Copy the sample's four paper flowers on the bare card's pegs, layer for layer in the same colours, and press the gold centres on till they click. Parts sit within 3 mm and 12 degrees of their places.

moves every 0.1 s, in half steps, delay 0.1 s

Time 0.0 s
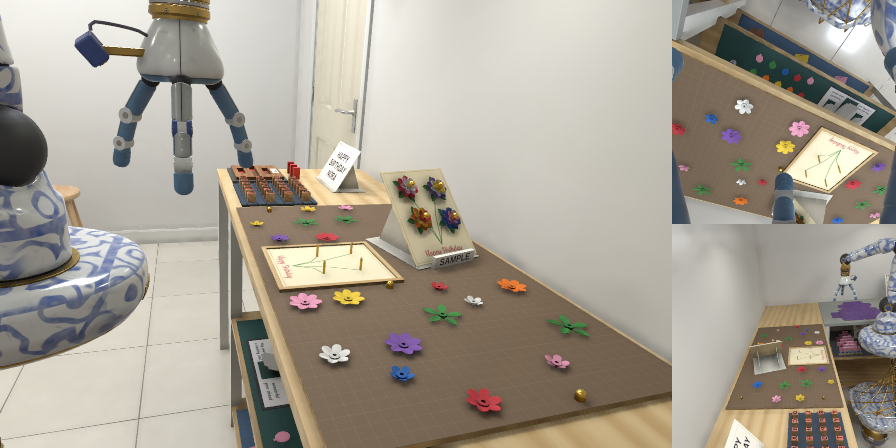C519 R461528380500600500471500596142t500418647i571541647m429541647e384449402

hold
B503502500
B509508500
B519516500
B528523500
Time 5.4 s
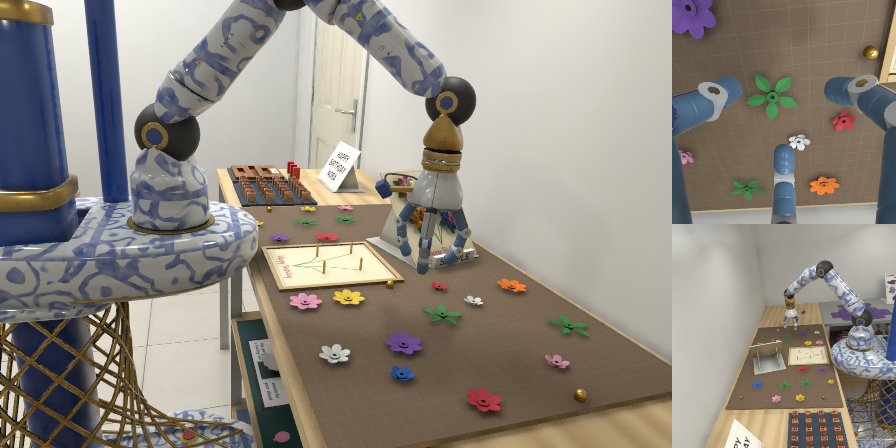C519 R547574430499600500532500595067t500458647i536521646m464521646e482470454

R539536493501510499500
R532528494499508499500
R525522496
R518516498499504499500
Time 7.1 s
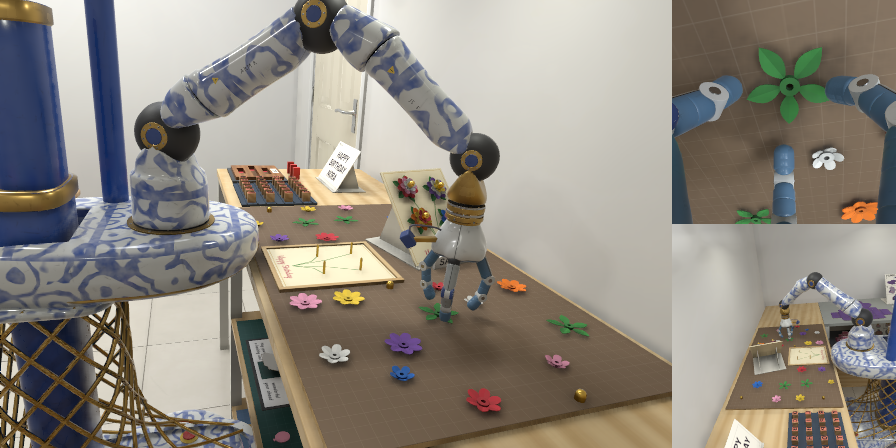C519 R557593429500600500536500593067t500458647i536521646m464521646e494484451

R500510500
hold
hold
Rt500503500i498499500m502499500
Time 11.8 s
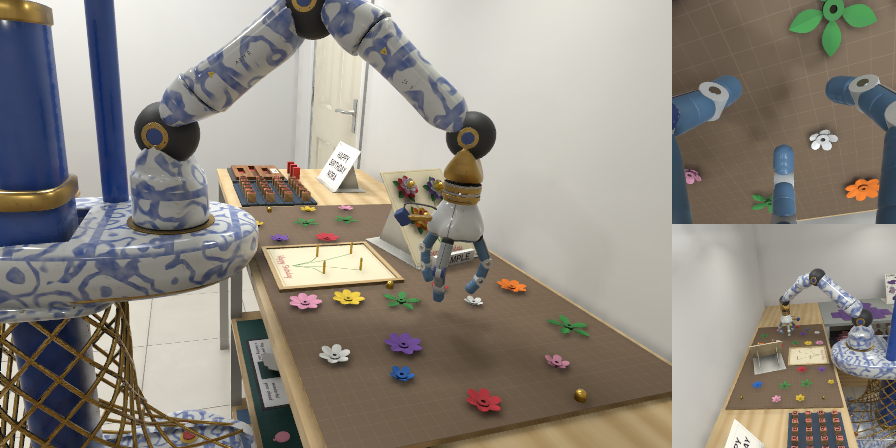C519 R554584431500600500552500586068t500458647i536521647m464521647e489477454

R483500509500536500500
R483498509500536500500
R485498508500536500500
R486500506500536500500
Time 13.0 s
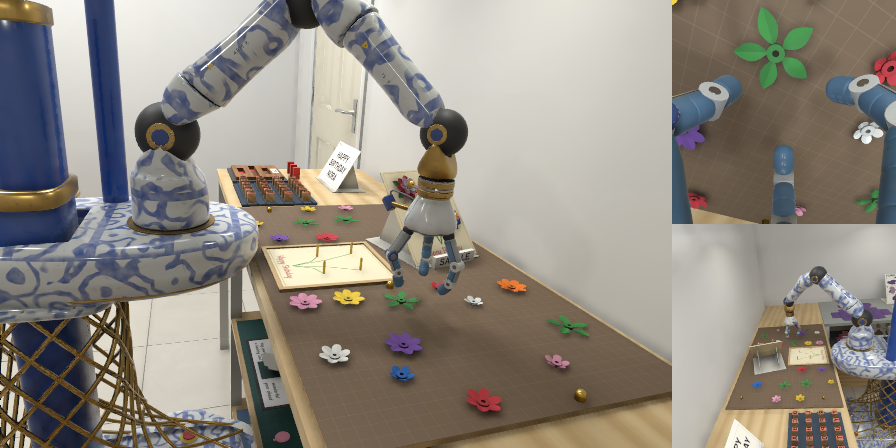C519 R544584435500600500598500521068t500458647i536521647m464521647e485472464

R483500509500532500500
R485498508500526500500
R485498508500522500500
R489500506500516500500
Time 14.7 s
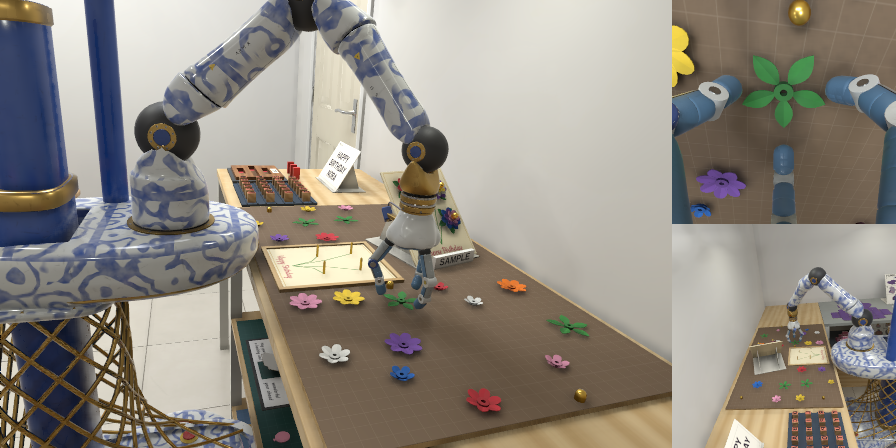C519 R539593437500600500600500492068t500458647i536521647m464521647e487475466

hold
hold
R500500500
Rt500506500i495497500m505497500
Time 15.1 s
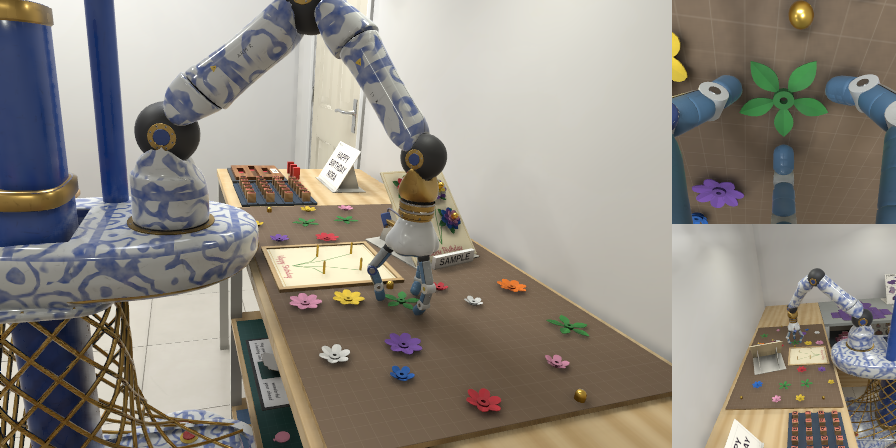C519 R539594437500600500600500492068t500458647i536521647m464521647e488475466

Rt500512500i490494500m510495500
Rt500513500i490494500m511494500
Rt500513500i490494500m511494500
Rt500512500i490494500m511494500
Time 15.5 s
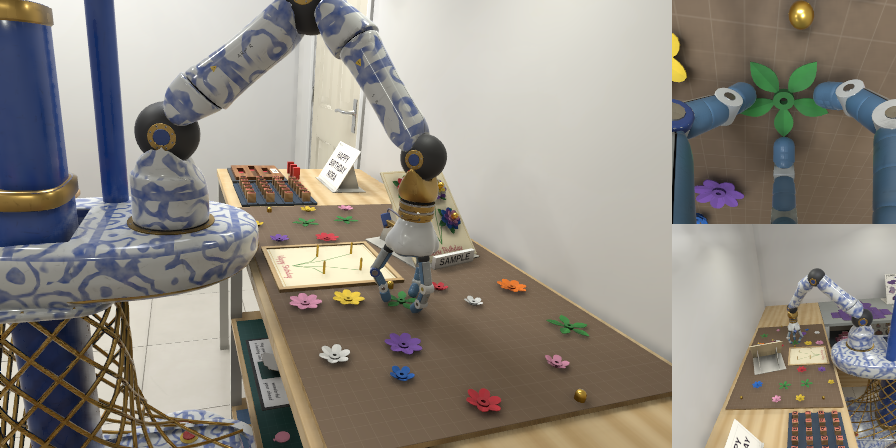C519 R539594437500600500600500492045t500470647i527516647m473516647e488475466

Rt500506500i496497500m505497500
Rt500504499i495497499m500500499
Rt500504498m506496497
Rt500506497i493496497m509495496
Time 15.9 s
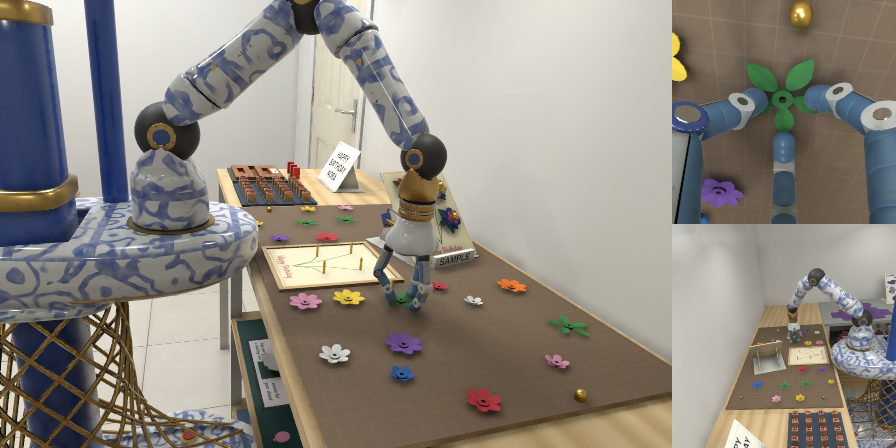C519 R539594437500600500600500492035t500478647i522512647m476514647e488475466

Rt500505498i494497497m508495497
Rt500503499i495499498
Rm508496498
hold
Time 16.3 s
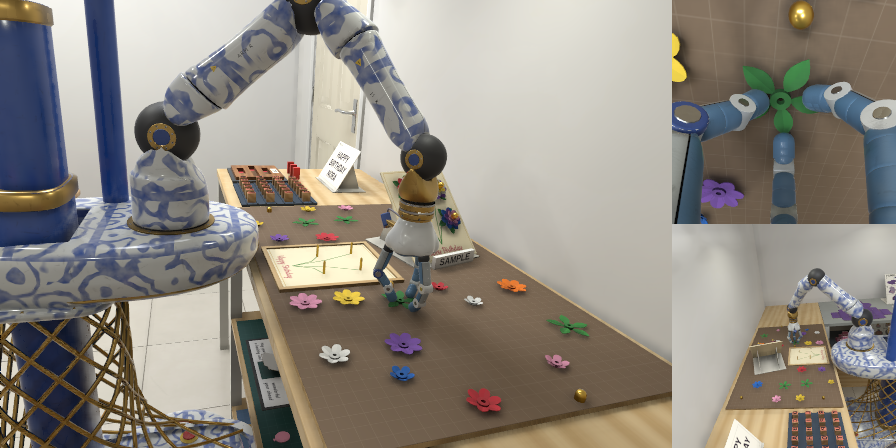C519 R539594437500600500600500492033t500479646i522511647m475514647e488475466

hold
R500490500
R500478500e493492510
R494462503
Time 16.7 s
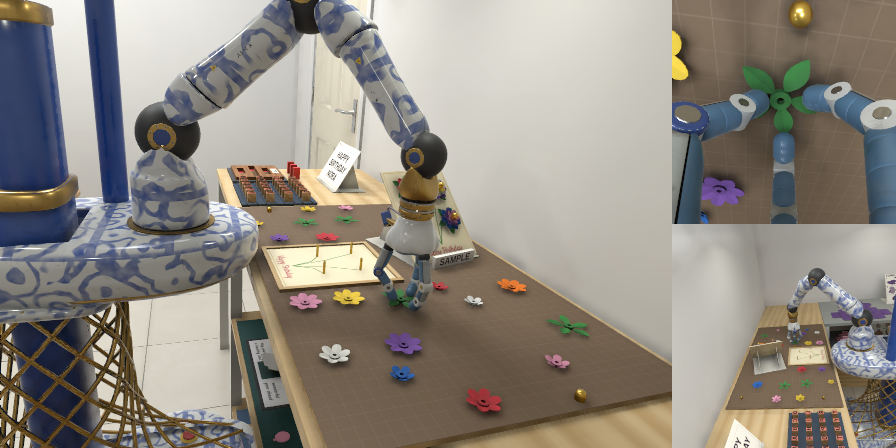C519 R539592437500600500600500492033t500479646i522511647m476514648e487474466

R486450509500502500500i494499498m508495497
R465442520499504501500t500504499
R442444534500506503500i494498498
R424454544501508501500i493498498m509495497
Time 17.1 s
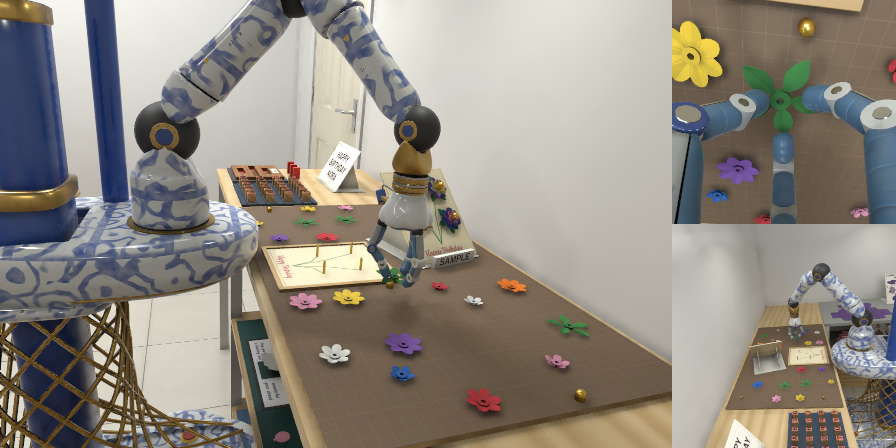C519 R534582440500600500600500490033t500479647i522511646m475514648e481469469

R413468550500510500500t500504498
R410482553499510501500
R413490550500510503500
R427496541
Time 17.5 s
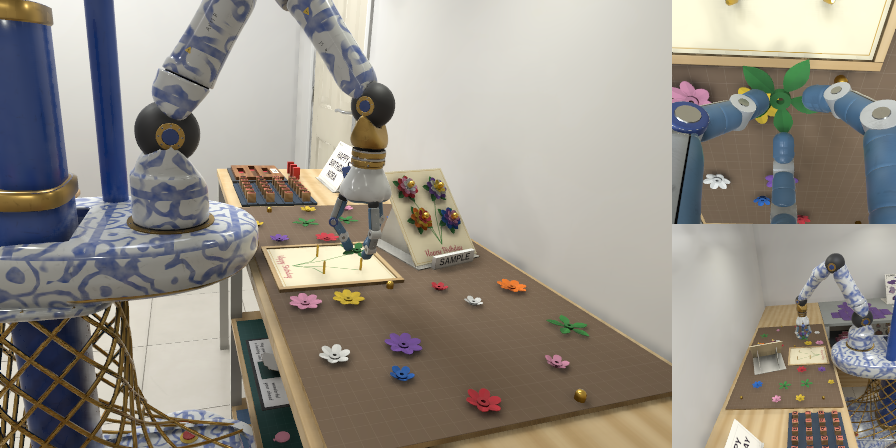C519 R514576452501600500598499482033t500479646i522511647m475514648e459456472

R443498532501504501500
R460500523
R475500515
R488500508
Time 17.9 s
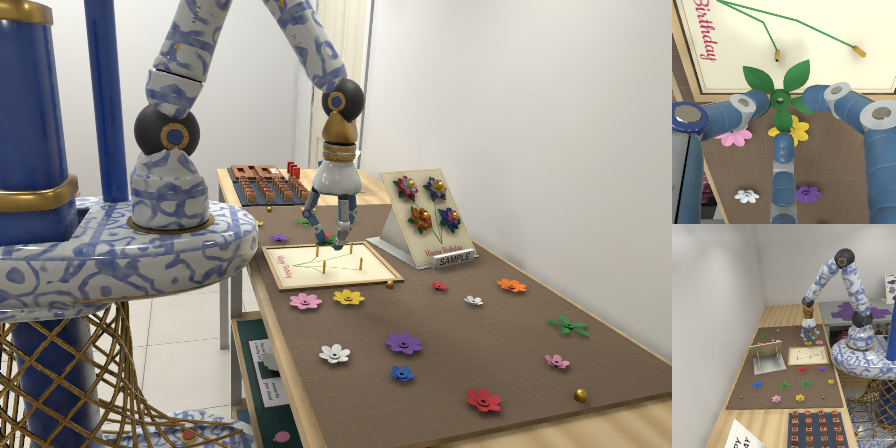C519 R505576457501600500598499480033t500479646i522511647m475514648e452453471

hold
hold
hold
R500506503499502501500
R499514507499506501500
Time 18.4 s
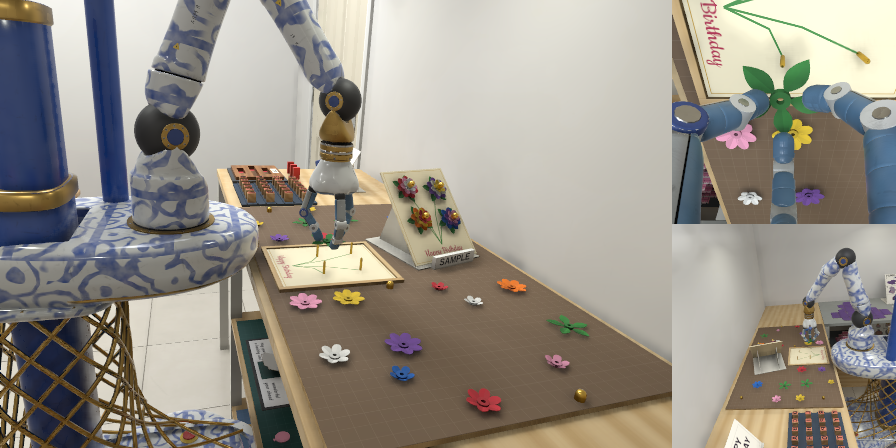C519 R504576458500600500598500480033t500479646i522511647m475514648e451453471

R498526509500510500500
R498536509500514500500
R497536506500512500500
R500532503
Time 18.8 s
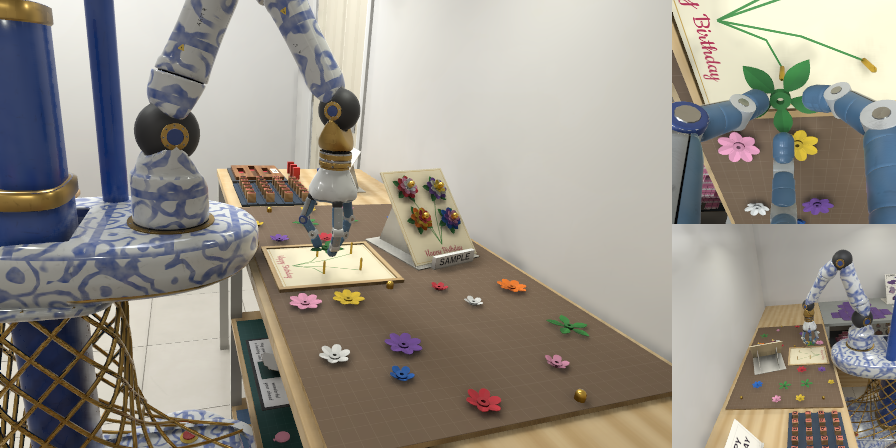C519 R503582460499600500596501472033t500479646i522511647m475514648e457455474

R500530500
R499528499
R499526499
R500524500
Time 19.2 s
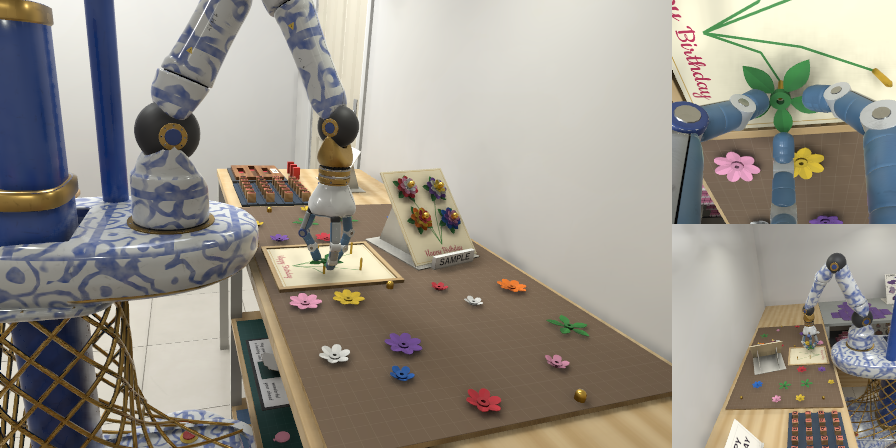C519 R503589460499600500596501471033t500479646i522511647m476514648e463458475

R500522500
R500516500i494498498
R500508500t500499500i498501499m505498498
Rt500490500i505505500m497502499
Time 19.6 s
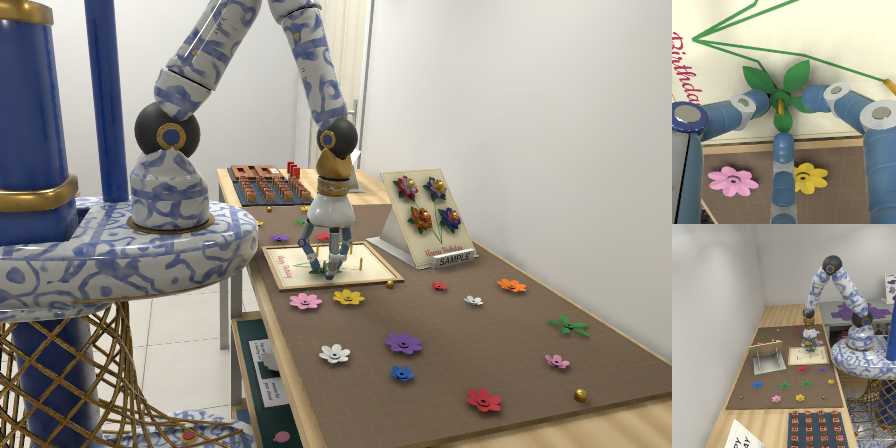C519 R503593460499600500596501471033t500479646i522511647m476514648e466459475

Rt500484500i510508500m492505499
Rt500486500i511508500m491506499
Ri507504500
Rm497502500
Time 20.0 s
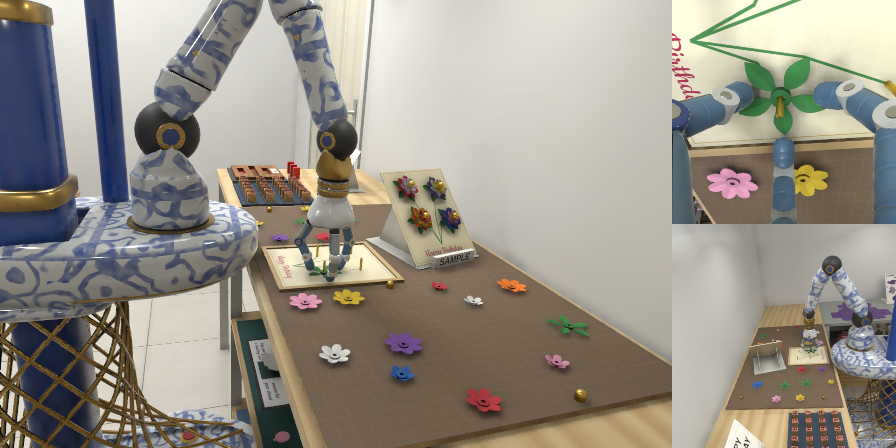C519 R503593460499600500596500471057t500463646i532518646m469518646e466460475

Rm499500500
hold
hold
R500492500
R500482500t500497500i503502500m498502500
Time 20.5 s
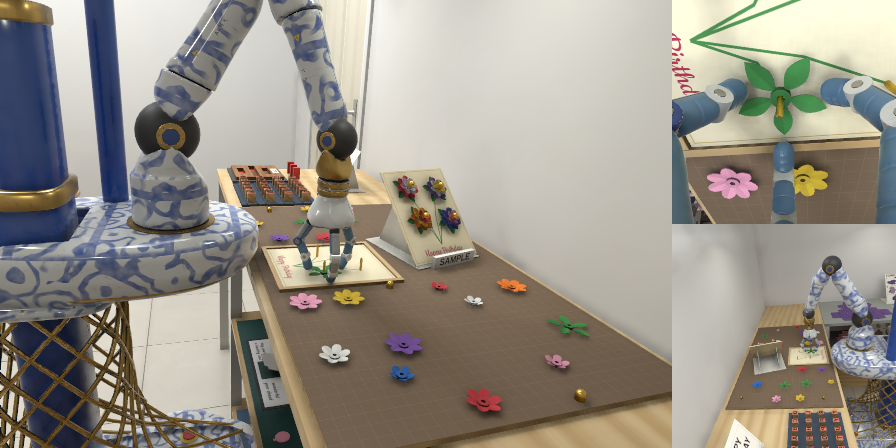C519 R503593460499600500596500471060t500462646i533519646m467519646e466460475

R499468501t500496500m497502500
R500456508i503502500
R504452531500502500500
R508458556
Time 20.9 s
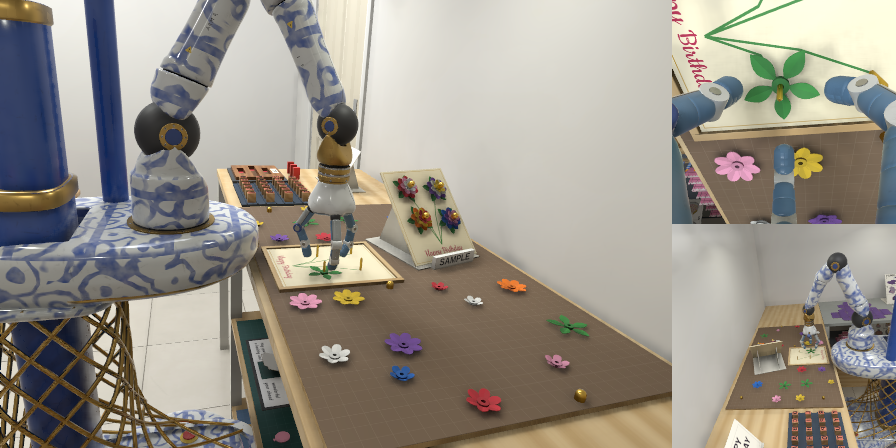C519 R503585461500600500596500471066t500459646i536520646m464521646e460456475

R512470579500502500500
R514482594500502500500
R514492600500502500500e492508544
R513498601500504500500e498514550
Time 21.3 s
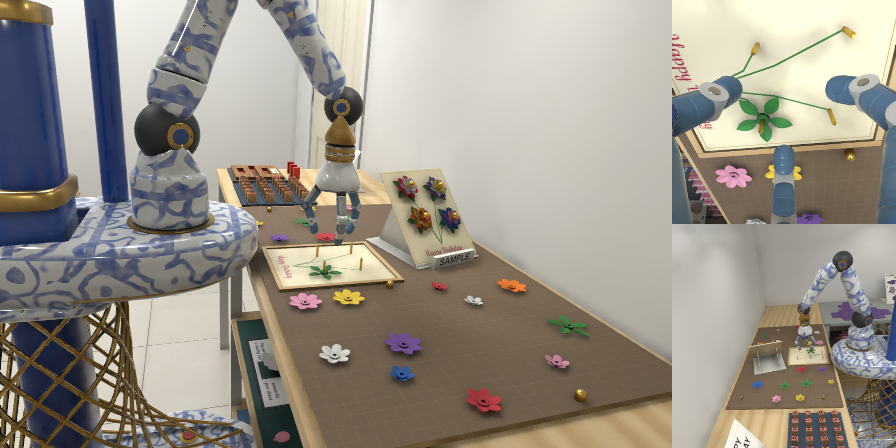C519 R506579482500600499595500469067t500458646i536521646m464521646e453455482

R513504601e502516548
R514506600503504500500e505520548
R516506601503504500500
R513506601501504499500
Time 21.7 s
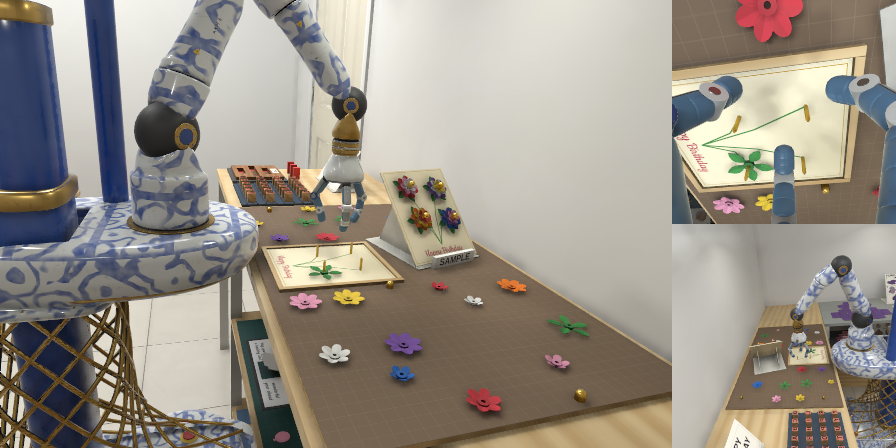C519 R509580504500600500594500467067t500458646i536521646m464521646e453460493

R513508601501504499500
R514508600
R516508601500502500500
R516506598501504499500
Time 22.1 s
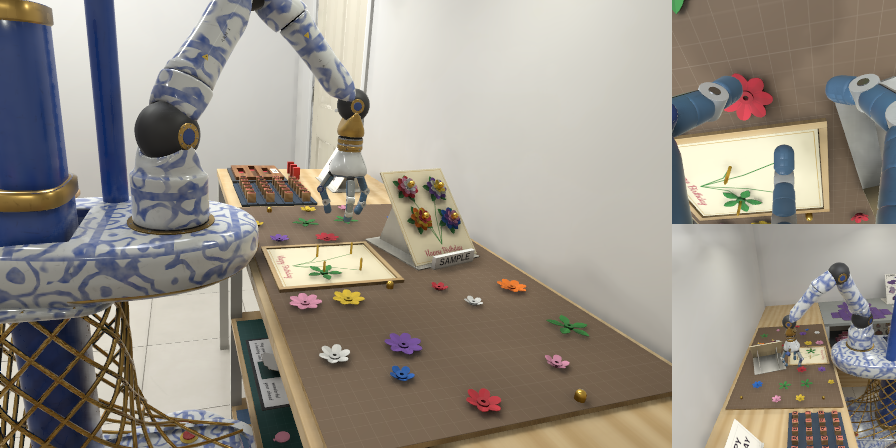C519 R511582523500600499594500465067t500458646i536521646m464521646e454464501

R513506593
R511506583503502500500
R510504569
R508504553
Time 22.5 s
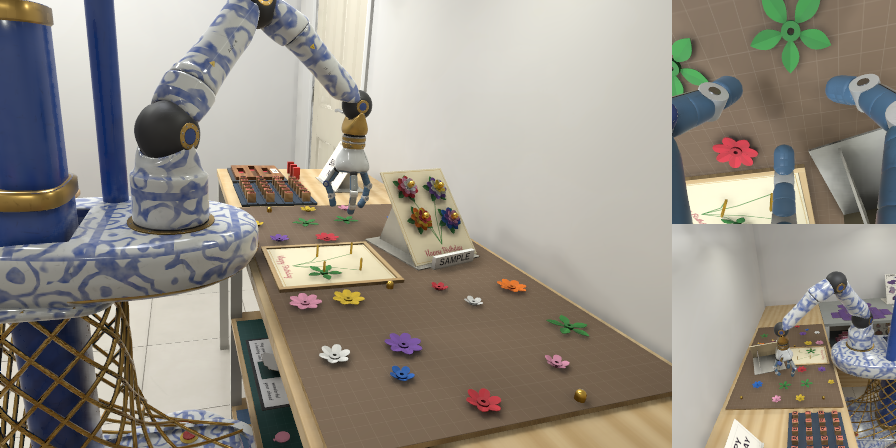C519 R514583544500600500593500462067t500458646i536521646m464521646e456473513

R504502537
R504502522
R503500511
hold
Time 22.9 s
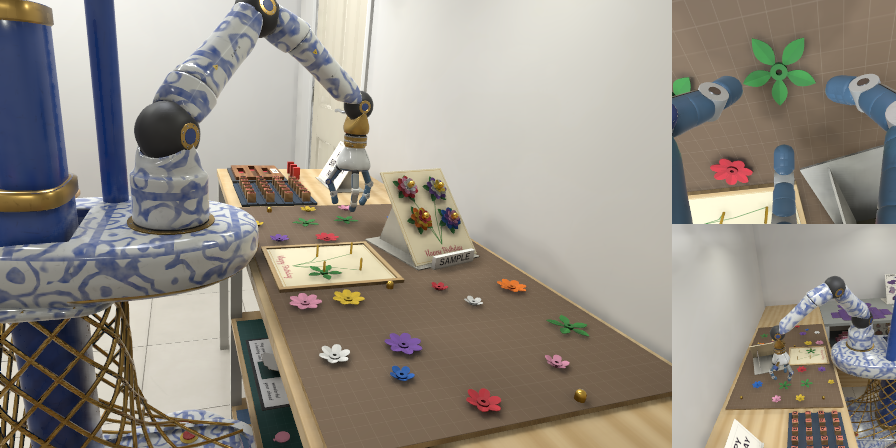C519 R515584550500600500593500463067t500458646i536521646m464521646e456476516

hold
hold
R497506500
R496512502
R493522502
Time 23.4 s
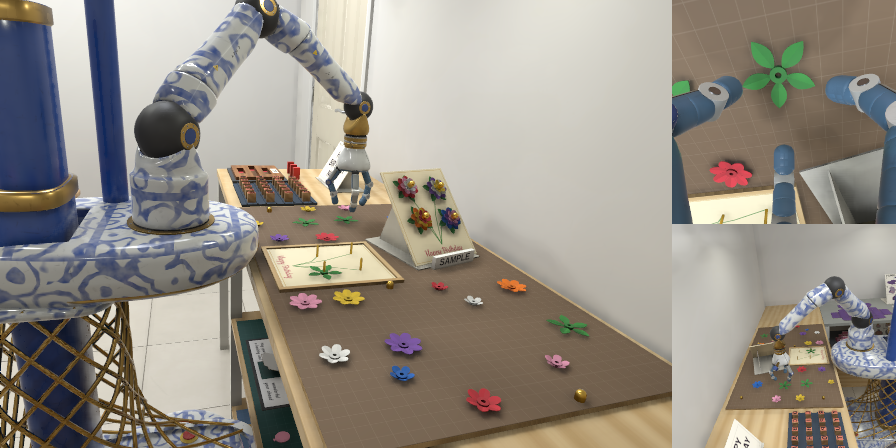C519 R514585550500600500593500463067t500458646i536521646m464521646e457476516

R493530502
R496534502500498500500
R497532500
R497526500
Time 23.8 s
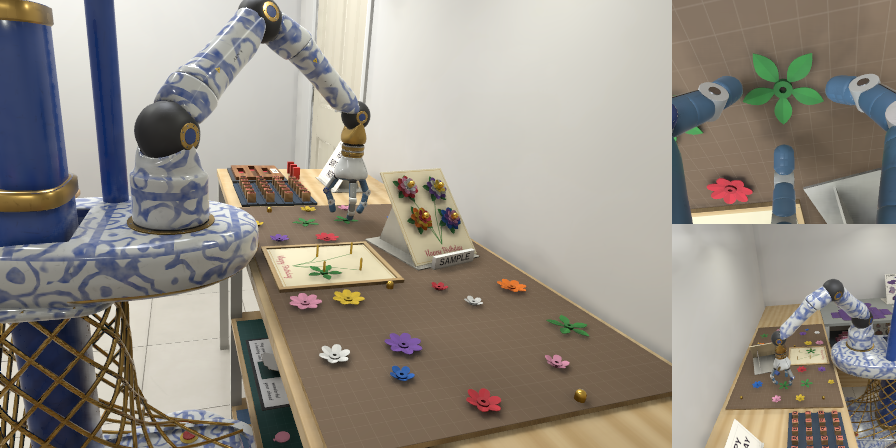C519 R513592550500600500593500463067t500458646i536521646m464521646e458479518

R500516500
R500508500
hold
hold
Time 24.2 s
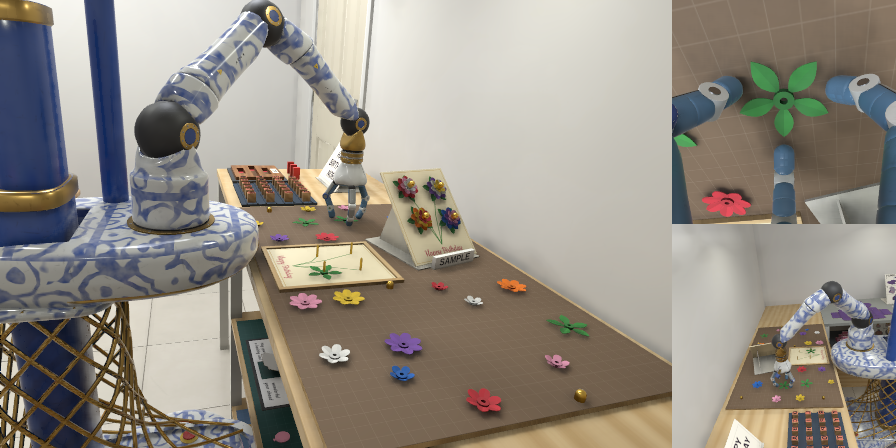C519 R513594550500600500593500463067t500458646i536521646m464521646e459480519

Rt500502500i498499500m502499500
Rt500508500i493496500m507496500
Rt500512500i490494500m510494500
Rt500512500i490494500m510494500
Rt500512500i490494500m510494500
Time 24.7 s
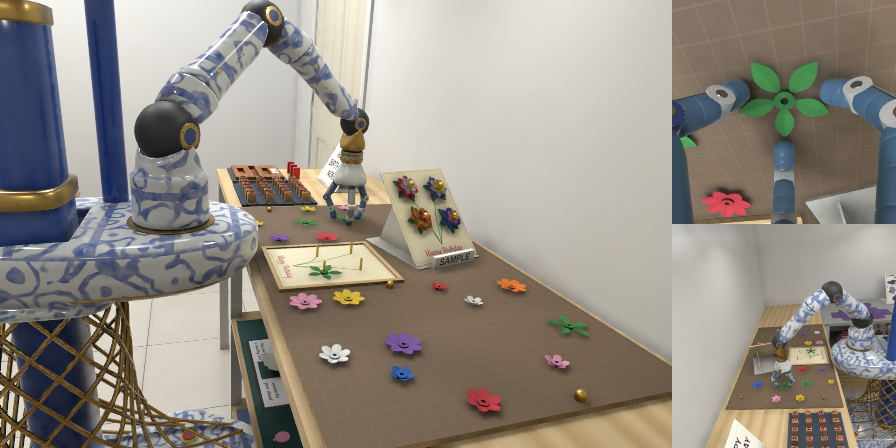C519 R513594550500600500593500463050t500468646i529517647m471517646e459480519

Rt500510500i490494500m510494500
Rt500503499i496498499m504498499
R500500500t500501498i496499497m505497497
Ri496499497
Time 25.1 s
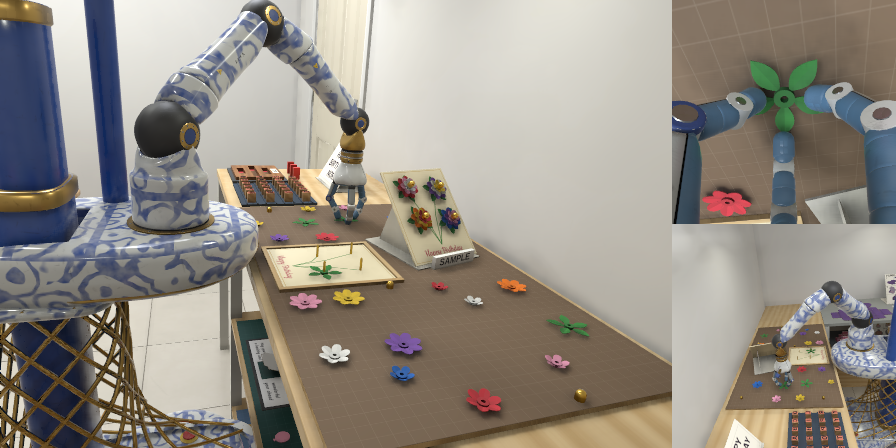C519 R513594550500600500593500463036t500476646i523512646m476513647e459480519

hold
hold
hold
R501490499
R501478499
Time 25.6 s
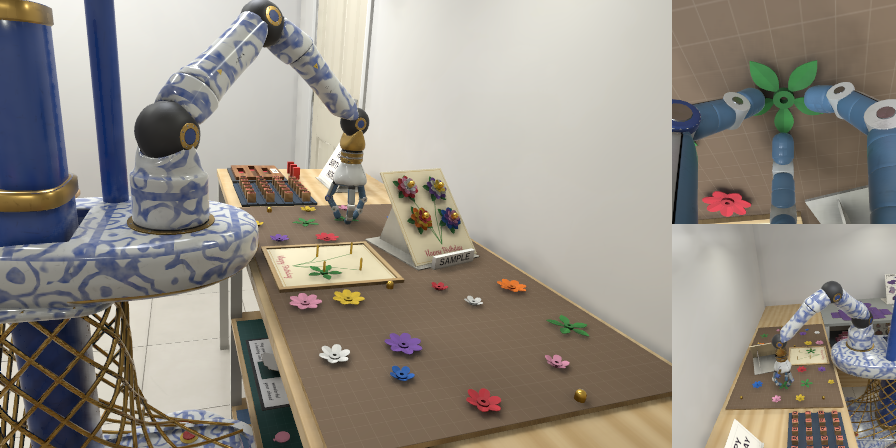C519 R513594550500600500593500463036t500476645i523512646m476513646e458480518

R500460494
R498446487
R496438463500498500500
R493438439500496500500e476452459
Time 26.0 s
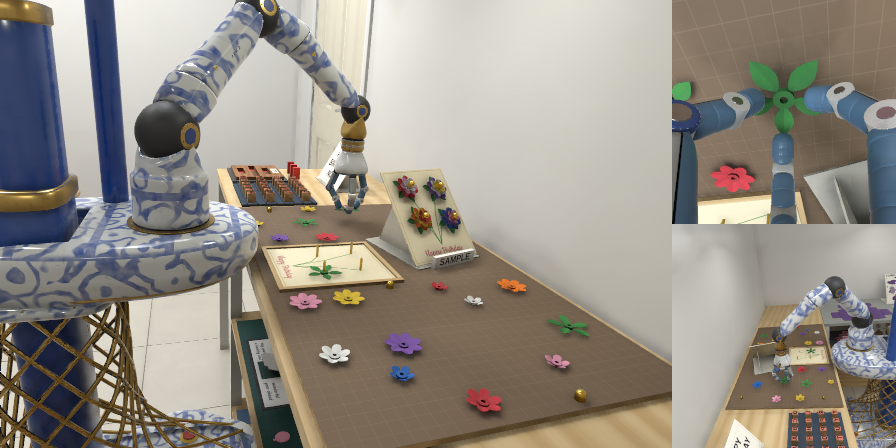C519 R513583547500600501593500464036t500476645i523512646m476513646e455473513

R491450415499490501500e478450450
R489466400497486500500
R492478390497484500500
R497486388499482501500
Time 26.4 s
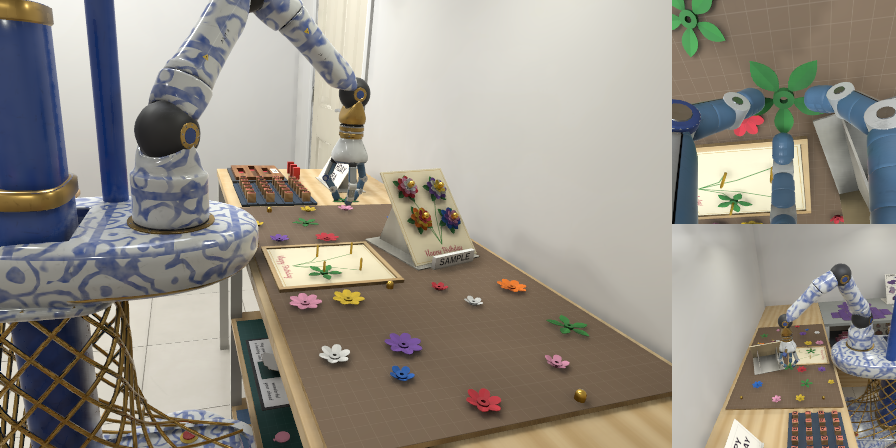C519 R511575526501600500596500472036t500476645i523512646m476513646e451463501

R504492387499484501500
R511498388499490501500
R515504395
R520508404
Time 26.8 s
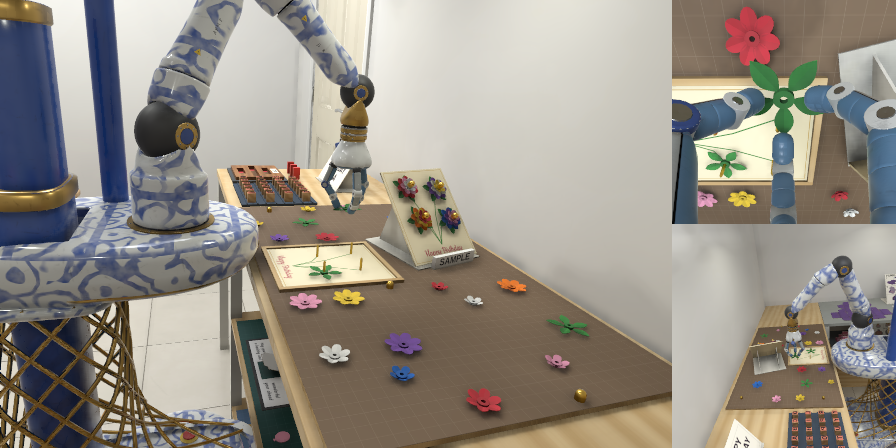C519 R513574505500600501598500480036t500476645i523512646m476513646e452458492

R519508420
R514506437
R511504456
R507502471
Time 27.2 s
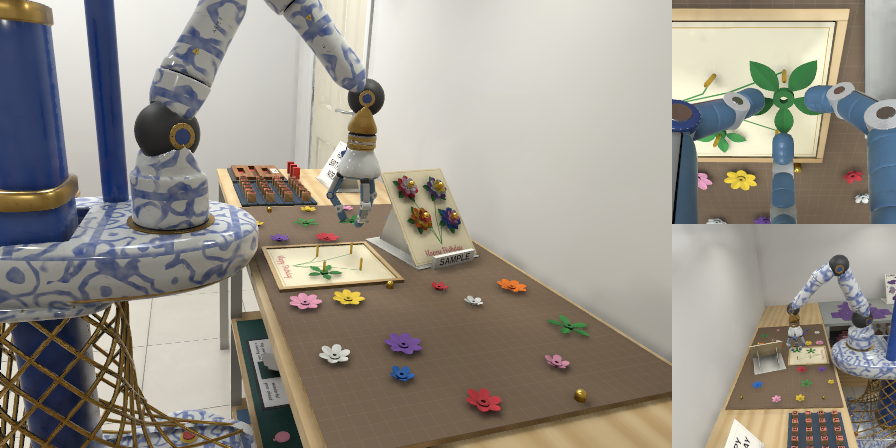C519 R517576488500600500598500480036t500476645i523512646m476513646e457458485

R504500487
hold
R500500500
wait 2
R500506503
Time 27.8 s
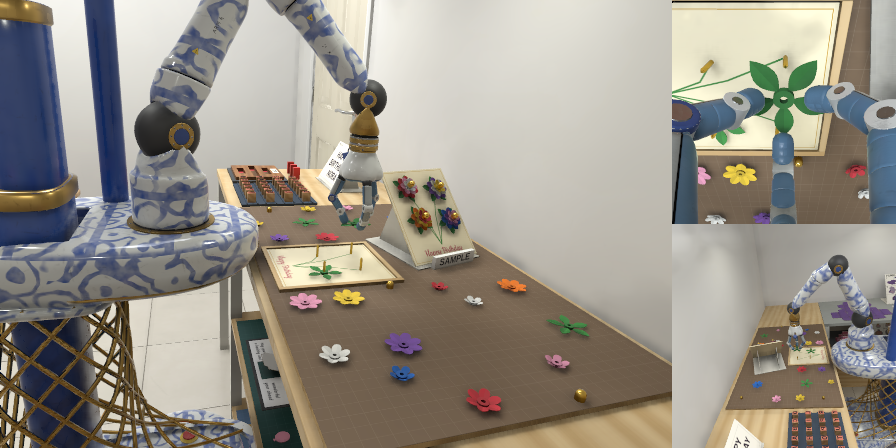C519 R517576487500600500598500480036t500476645i523512646m476513646e457458485

R500514506
R500528508
R499536507
R499538504
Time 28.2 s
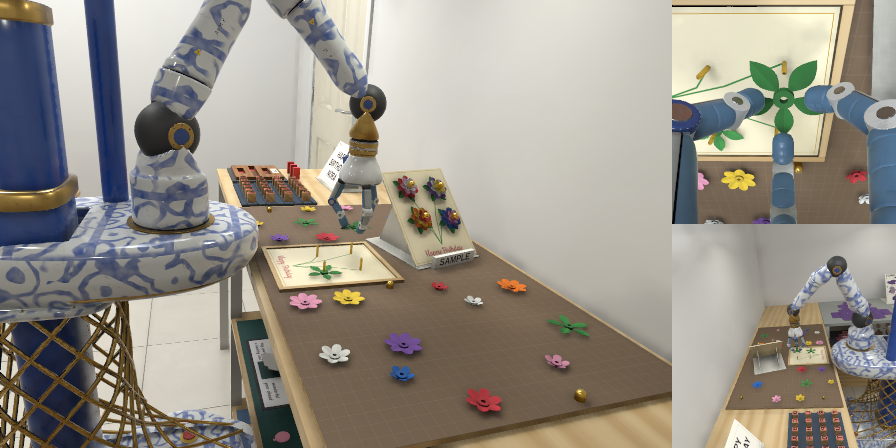C519 R517579488500600500598500480036t500476645i523512646m476513646e459459487

R499534501
R500530500
R501526499
R500526500
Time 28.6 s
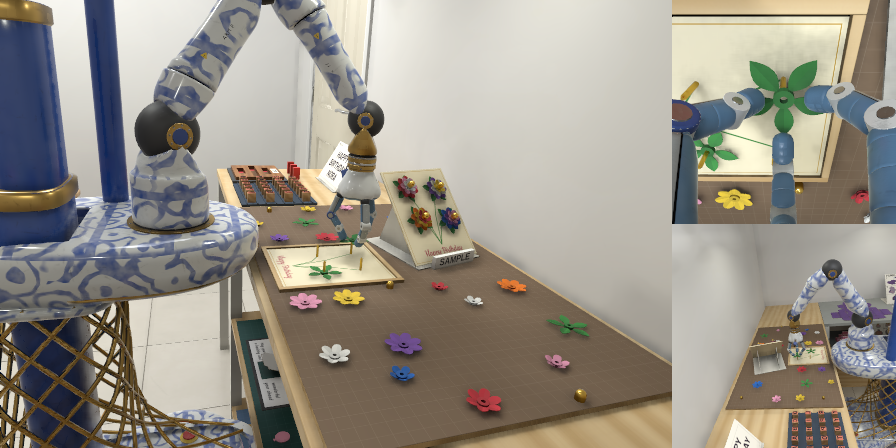C519 R517587488499600500598500480036t500476645i523512646m476513646e465463489

R500526500
R500522500
R500516500
R500508500t500498500i500502500m502500499
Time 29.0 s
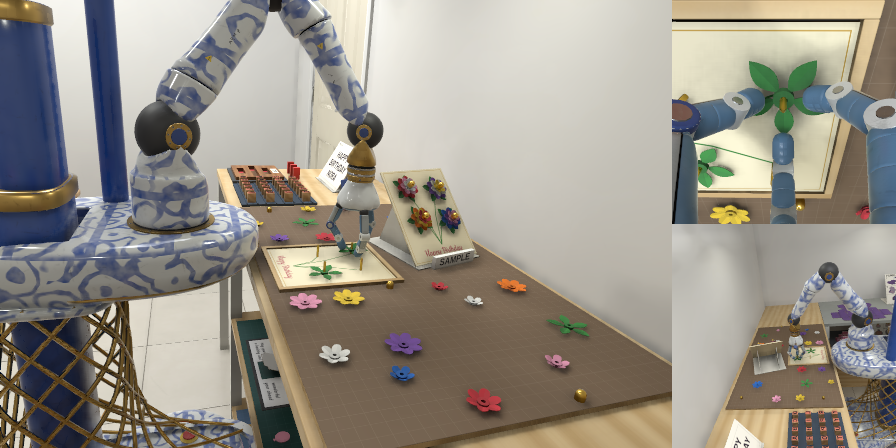C519 R517592488500600500598500480035t500476645i523511645m476513646e468465490

Rt500491501i506505501m496503500e500504506
R500500500t500487501i510508501m492505500
Ri510507501m491506501
Ri506504501
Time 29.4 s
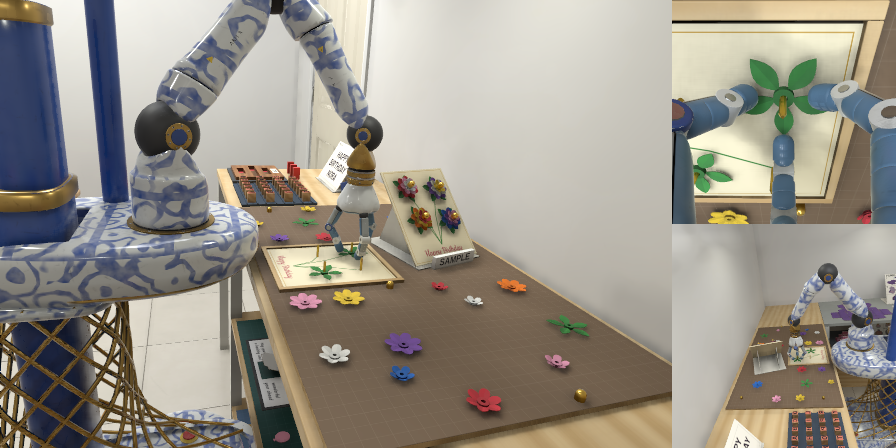C519 R517593488500600500598500480051t500465646i529516646m471516646e468466491

hold
hold
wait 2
R500492500
R500482500t500497501i502501500m498501500
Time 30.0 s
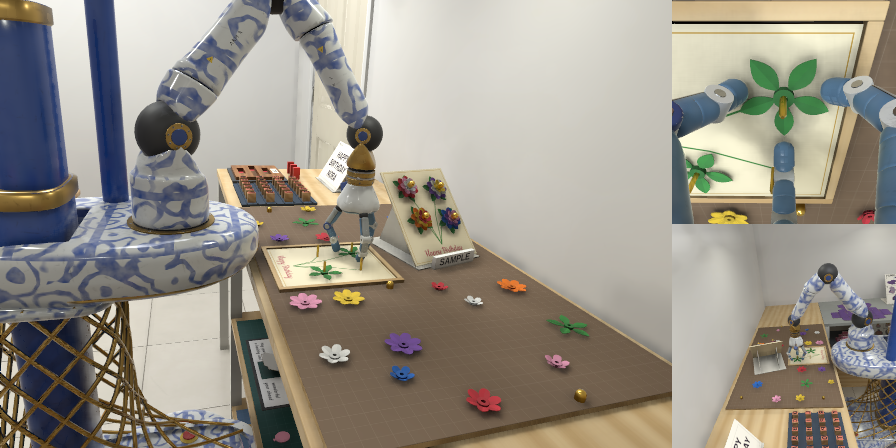C519 R517593488500600500598500480060t500462646i533519647m467519647e468466491

R500468500t500496501i503502500m497502500
R496456504500498500500t500496500
R485452525500490500500
R474456546500480500500
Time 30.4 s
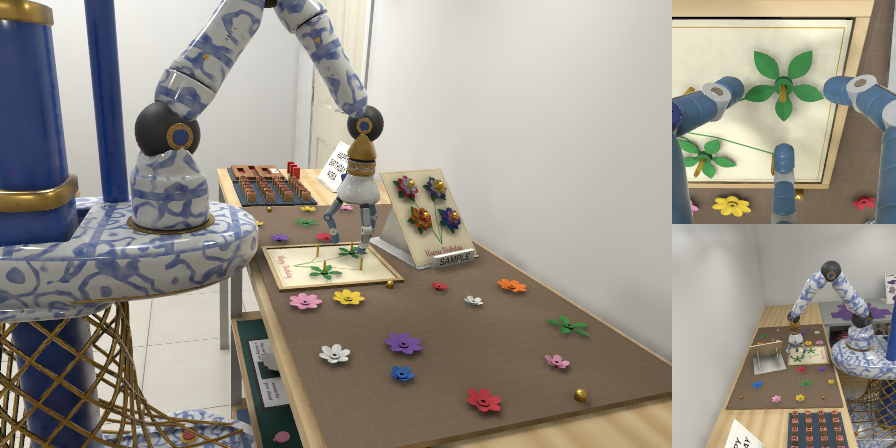C519 R517587489500600500598500481066t500459647i535520647m465521647e464463489

R467470562500472500500
R463484570500468500500
R463494567500466500500
R467500559500466500500
